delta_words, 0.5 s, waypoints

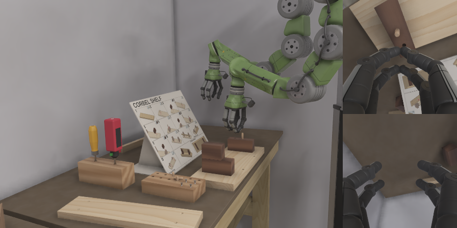R 204 215 1697, -10 99 10, -71 0 -71, 58, tips 18 -37 147, 18 37 147, -18 37 147, -18 -37 146. L 253 306 1328, -7 99 8, -80 0 -60, 0, tips 19 7 147, 18 -6 147, -18 -7 147, -18 6 147. Base. Camera 420, -1 17 98, 100 4 0

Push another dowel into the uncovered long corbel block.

R right 0 close 1t500501500i500500500m500500500r500501500 L down 24t500487493i500519490m500520489r500480489 B500500500
